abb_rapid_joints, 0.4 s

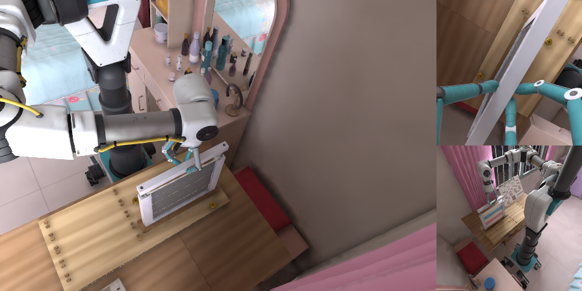R joints 97 22 -99 97 -85 84 75, 457 28 337, 0 -1 -100, -100 2 0, 20, tips 0 -23 199, 12 8 198, -8 8 199. Torso joints 483. Base. Camera 804 -234 1109, -38 41 -83, 56 82 15
MoveAbsJ [96.5,21.9,-98.5,96.8,-85.4,83.8,75.2], vmax, fine, tool0;
g_MoveTo 19.6;
Set_thumb [0.0,-22.8,199.1];
Set_index [12.1,8.0,197.6];
Set_middle [-8.3,7.6,198.8];
Set_torso [482.7];
Set_base [0.0,0.0,0.0];

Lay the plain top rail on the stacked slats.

MoveAbsJ [96.1,20.8,-99.4,96.6,-86.6,83.8,77.1], vmax, fine, tool0;
g_MoveTo 4.9;
Set_thumb [0.0,-14.6,197.0];
Set_index [11.9,5.4,197.2];
Set_middle [-5.0,-1.8,196.4];
Set_base [-0.1,0.0,0.0];
